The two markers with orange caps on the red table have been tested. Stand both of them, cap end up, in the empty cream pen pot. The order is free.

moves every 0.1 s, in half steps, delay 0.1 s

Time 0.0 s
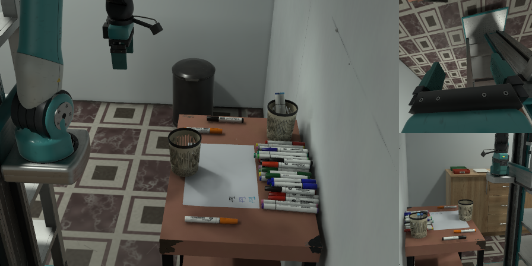C534 R453661578500600500495500400094e426569518

hold
R513506506
R532514512500500500492
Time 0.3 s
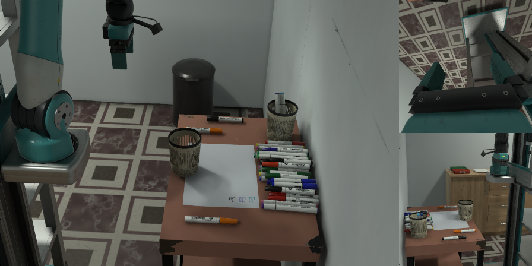C534 R453661578500600500495500400094e426569518

R558528522
R574544528500500500489
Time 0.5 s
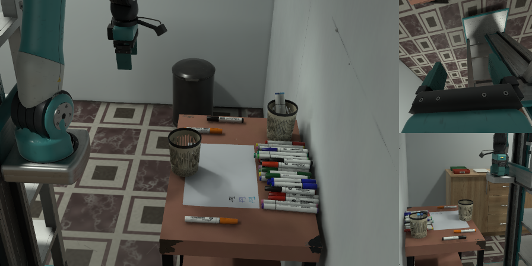C534 R457663579500600500495500400086e428569520

R583558531
R579562529500500500488
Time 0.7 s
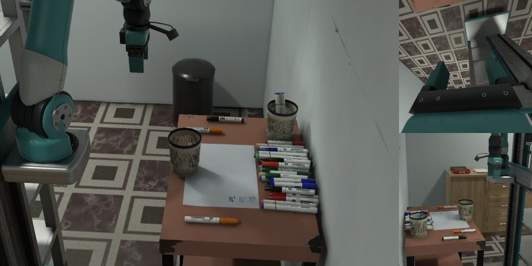C534 R467669583500600500495500400075e436573529

R582568530
R576570528502500499489
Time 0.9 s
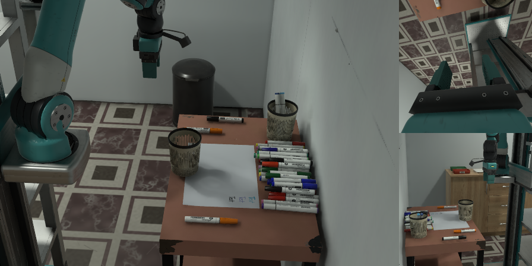C534 R474675585499600500495500400063e439575532

R575572530
R574574528502500499490
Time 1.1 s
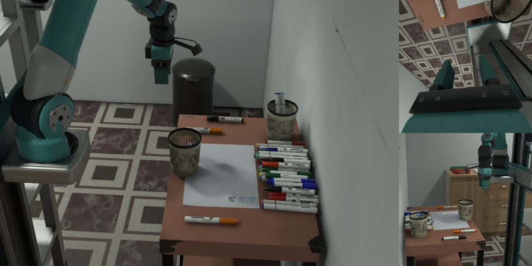C534 R482682588499600500495500400052e445580538

R574574528
R573574526
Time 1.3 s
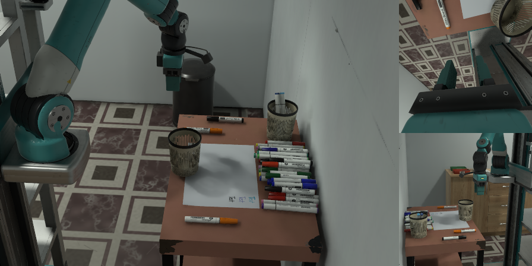C534 R491691592499600500495500400042e455590546

R571574527499500498500
R571578527
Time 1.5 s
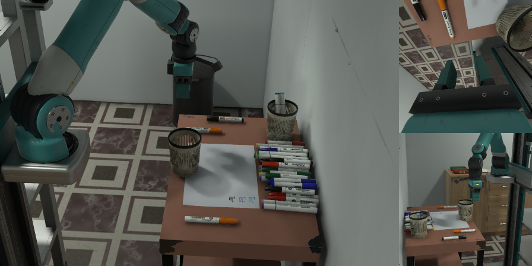C534 R499699594500600500495500400042e461597550

R571576527
R574576528
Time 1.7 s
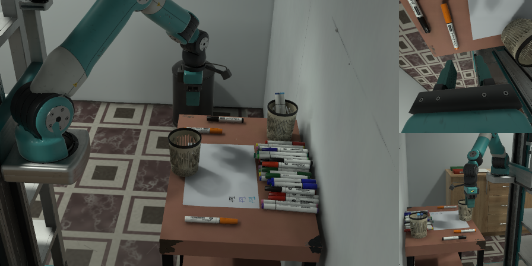C534 R506707597500600499495499400042e467605553

R575574530
R574572528
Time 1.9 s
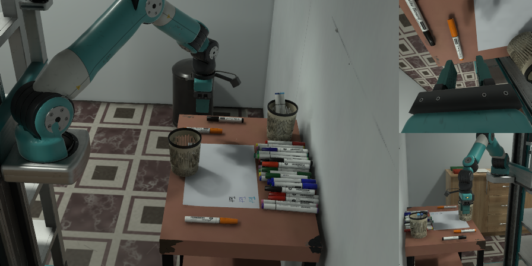C534 R514715600500600499495499400042e472615556

R564560525
R548542518
